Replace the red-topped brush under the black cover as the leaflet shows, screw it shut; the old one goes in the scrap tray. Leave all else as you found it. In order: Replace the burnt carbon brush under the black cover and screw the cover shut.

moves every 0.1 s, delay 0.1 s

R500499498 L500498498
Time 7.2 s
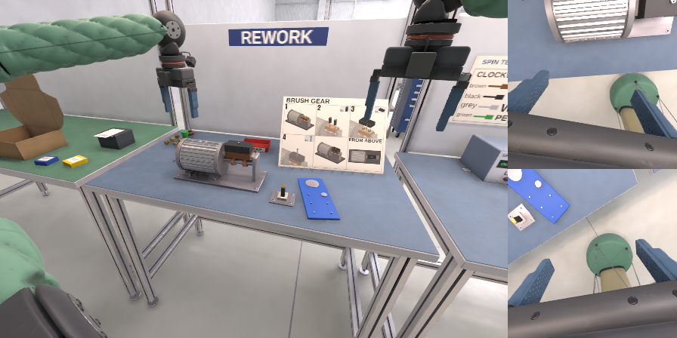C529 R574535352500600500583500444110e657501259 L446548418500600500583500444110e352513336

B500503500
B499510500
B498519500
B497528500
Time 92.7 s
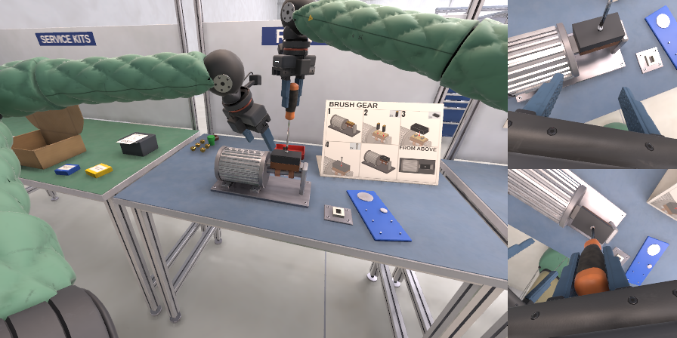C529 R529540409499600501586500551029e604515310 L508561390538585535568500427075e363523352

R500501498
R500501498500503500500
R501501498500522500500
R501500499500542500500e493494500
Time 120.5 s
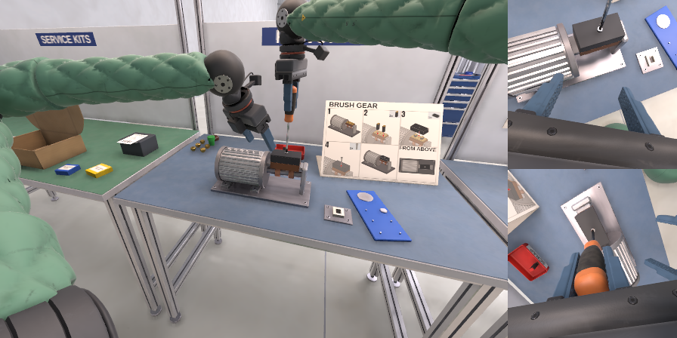C529 R529542409503600497440499420029e598499306 L508561390538585536568500427075e363523353

R500502497500559500500
R500502498500559500500
R500502498500560500500e488492499
R499502498500559499500
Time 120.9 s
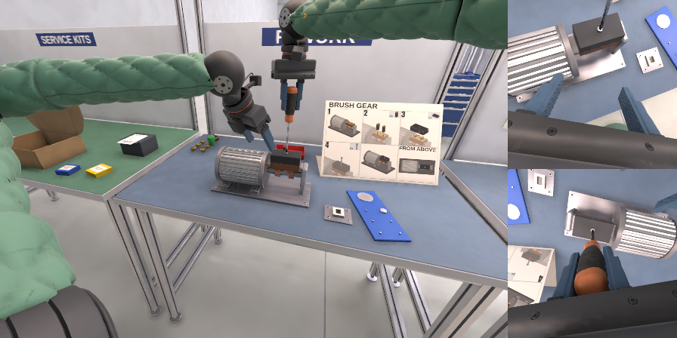C529 R529542409499600496400499507029e595492302 L508561390538585536568500427075e363523353

R499502498499559499500
R499502499499559500500
R500502499499559500500e484488497
R500502498499553500500
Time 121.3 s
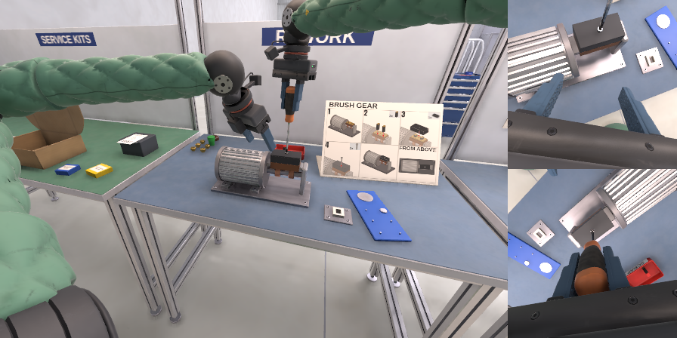C529 R528542410496600497432499573029e593487300 L508561390538585536568500427075e363523353

R500502498500544499500
R500502498499536499500
R500502499499534500500
R500502499499535500500
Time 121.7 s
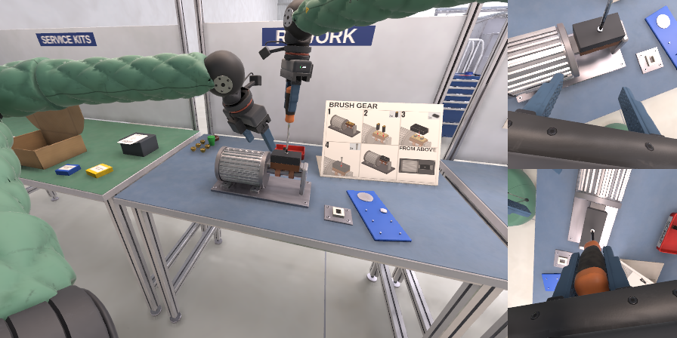C529 R529542410495600500488499599029e589480296 L508561390538585536568500427075e363523353

R500502498500535500500
R500502498500528500500
R500502498500515500500
hold
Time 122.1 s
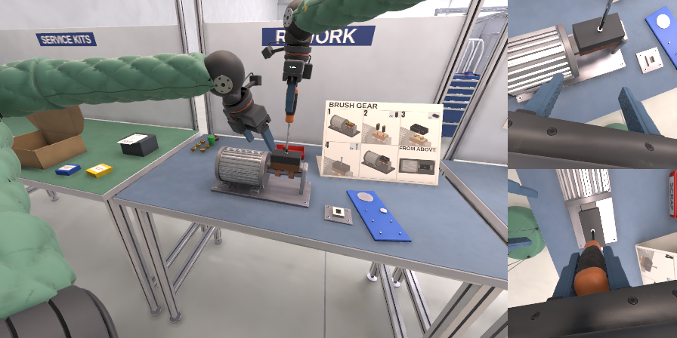C529 R528542410495600502529499596029e585475293 L508561390538585536568500427075e363523353

hold
hold
R500501498500499500500 L502495500503500497500
R500499498500495500500 L505491503507500492495
R500496498 L509484507514500485500
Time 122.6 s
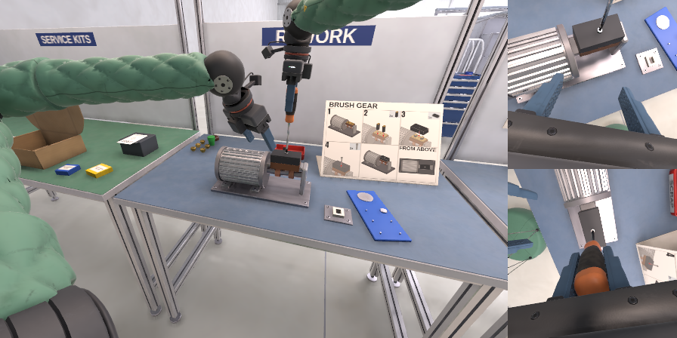C529 R528542410495600502527500596029e585475293 L509560391541583538568500427075e362525352

R500493498500497500500 L512477510520500479491
R500493498500494500500 L514473511523500476500
R501495498501490500500 L514472511524500475487
R501496498500482500500e499512510 L513474510522500476500
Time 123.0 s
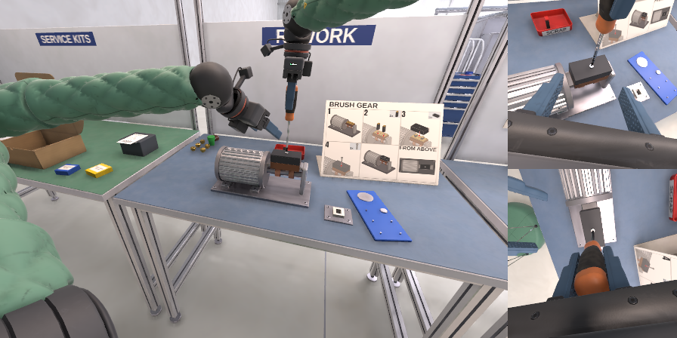C529 R528541410495600501519500598029e586476293 L514551396562552558568500427069e356538350

R502495498500471500500e501516513 L512475509521500478500
R501495498500462500500e504521515 L509479506518500481500
R501495497500454500500e505524517 L506484503513501486500
R500494497500446500500e504525518 L504488501509501491500
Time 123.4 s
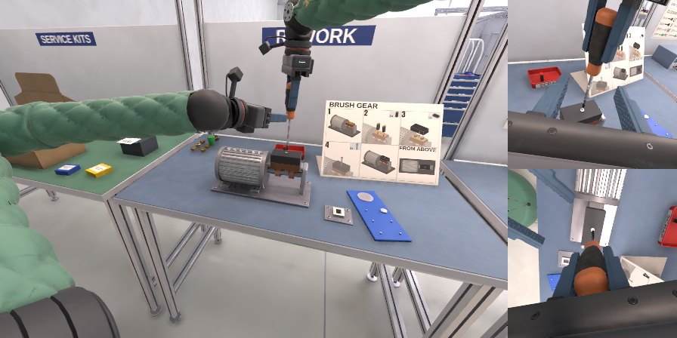C529 R529539409495600499472500596029e590481296 L518542400572514568568500427062e354545350

R499494497500445500500e502525518 L502493499504500496500
R500494498500444500500e500524517
R501495498500444500500e499523516
R501496498500443500500e498522515
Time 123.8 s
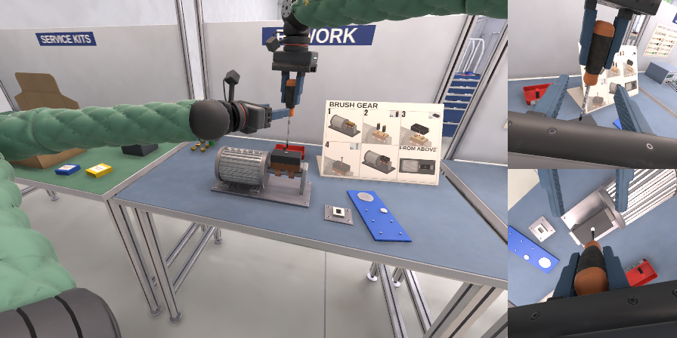C529 R529538409498600496410500544029e593488300 L519540400573507568568500427062e354545350

R501496498500443500500
R501496498500445500500
R501497498500451500500
R501498498500459500500 L500498498
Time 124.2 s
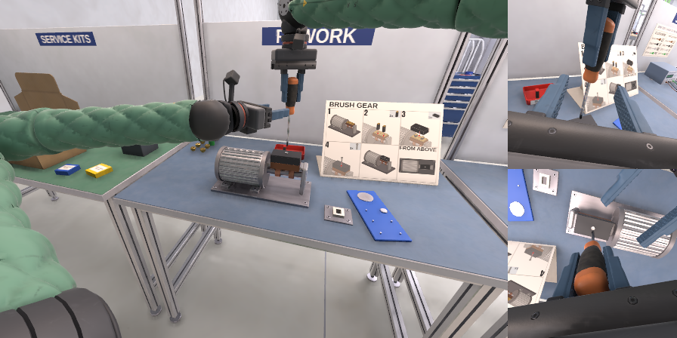C529 R529536409502600495407500463029e595494303 L519540400573507568568500427062e354545350

R500497498500472500500
R500497498500484500500
R500498498501493500500
hold
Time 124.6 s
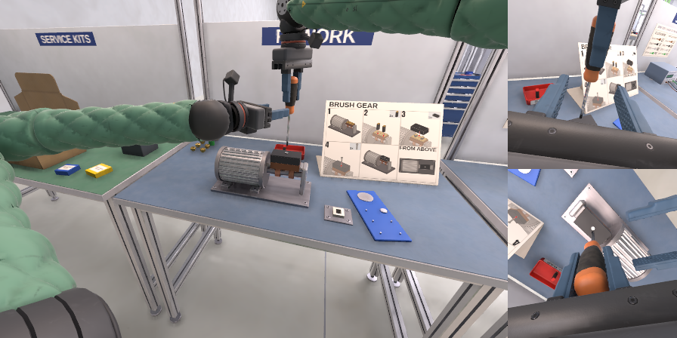C529 R529536409503600496427500432029e596495304 L519540400573507568568500427062e354545350

hold
L503499502
L507499506
L513499511501500500500
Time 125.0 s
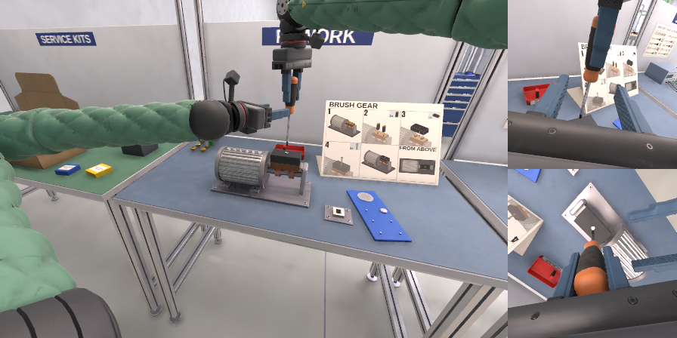C529 R529536409503600497427500432029e596495304 L520540401573507568568500427062e356543351

L517499514
L519500516e519482515
L518499516
L514500511
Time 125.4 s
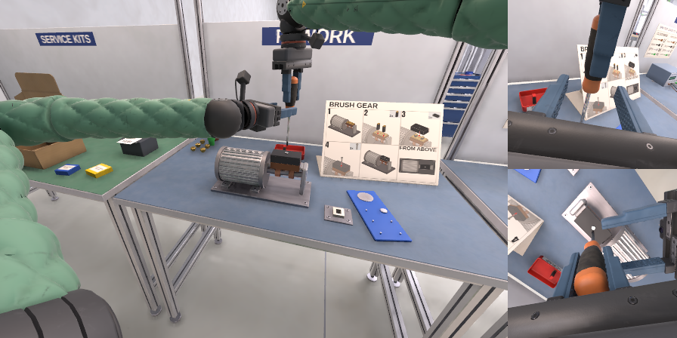C529 R529536409503600497427500432029e596495304 L526541407573506568568501427062e361536355

R500498498 L509498506501500499500
R500498498 L504498502
L501498500
hold
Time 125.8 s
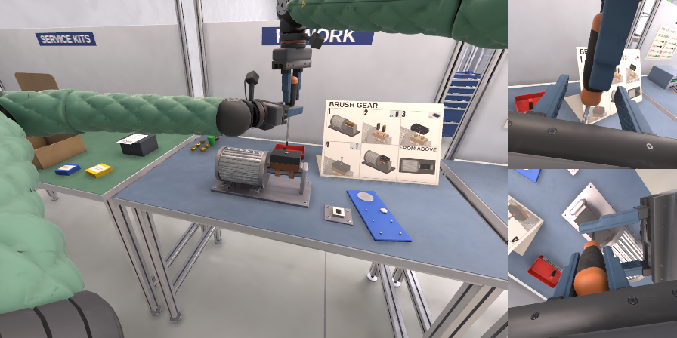C529 R529536409503600497427500432029e596495304 L530541411573505568568500427062e365533358

L500498498500500500460
L501498498500500500460
L501498498500500500460
L500498499500500500466
